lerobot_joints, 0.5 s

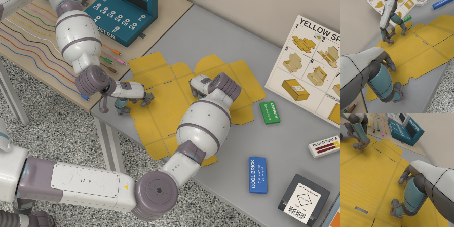R joints 94 28 -76 72 100 -64 -56, 807 -24 15, 0 0 -100, 0 100 0, 35, tips 22 20 140, 23 96 141, 8 54 93. L joints 102 40 -105 130 24 -84 100, 580 46 12, 7 1 -100, -100 -1 -7, 23, tips 24 -28 133, 25 -89 135, 8 -54 93. Torso joints 451. Base. Camera 326 -899 1483, 21 50 -84, 92 -39 0
{"right_j1.pos": 93.6, "right_j2.pos": 28.2, "right_j3.pos": -75.6, "right_j4.pos": 71.8, "right_j5.pos": 100.4, "right_j6.pos": -63.9, "right_j7.pos": -56.1, "right_grip.pos": 29, "right_thumb_x.pos": 22.4, "right_thumb_y.pos": 20.2, "right_thumb_z.pos": 139.7, "right_index_x.pos": 23.1, "right_index_y.pos": 96.2, "right_index_z.pos": 141.1, "right_middle_x.pos": 8.3, "right_middle_y.pos": 54.4, "right_middle_z.pos": 93.1, "left_j1.pos": 101.7, "left_j2.pos": 40.4, "left_j3.pos": -105.4, "left_j4.pos": 129.8, "left_j5.pos": 24.3, "left_j6.pos": -84.4, "left_j7.pos": 100.3, "left_grip.pos": 20, "left_thumb_x.pos": 24.0, "left_thumb_y.pos": -28.0, "left_thumb_z.pos": 133.0, "left_index_x.pos": 25.1, "left_index_y.pos": -89.0, "left_index_z.pos": 135.2, "left_middle_x.pos": 8.2, "left_middle_y.pos": -54.4, "left_middle_z.pos": 93.2, "t1.pos": 450.7, "forward.pos": 0.0, "left.pos": 0.0, "turn_left.pos": 0.0}

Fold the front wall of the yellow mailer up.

{"right_j1.pos": 92.3, "right_j2.pos": 27.3, "right_j3.pos": -75.8, "right_j4.pos": 70.0, "right_j5.pos": 99.9, "right_j6.pos": -62.8, "right_j7.pos": -57.9, "right_grip.pos": 30, "right_thumb_x.pos": 23.5, "right_thumb_y.pos": 19.3, "right_thumb_z.pos": 140.1, "right_index_x.pos": 23.2, "right_index_y.pos": 96.5, "right_index_z.pos": 142.2, "right_middle_x.pos": 8.3, "right_middle_y.pos": 54.5, "right_middle_z.pos": 92.6, "left_j1.pos": 100.7, "left_j2.pos": 40.3, "left_j3.pos": -106.2, "left_j4.pos": 128.4, "left_j5.pos": 22.6, "left_j6.pos": -83.0, "left_j7.pos": 100.7, "left_grip.pos": 20, "left_thumb_x.pos": 24.0, "left_thumb_y.pos": -27.5, "left_thumb_z.pos": 133.7, "left_index_x.pos": 25.1, "left_index_y.pos": -89.1, "left_index_z.pos": 135.1, "left_middle_x.pos": 8.2, "left_middle_y.pos": -54.4, "left_middle_z.pos": 93.1, "t1.pos": 449.6, "forward.pos": -0.1, "left.pos": -0.2, "turn_left.pos": 0.0}
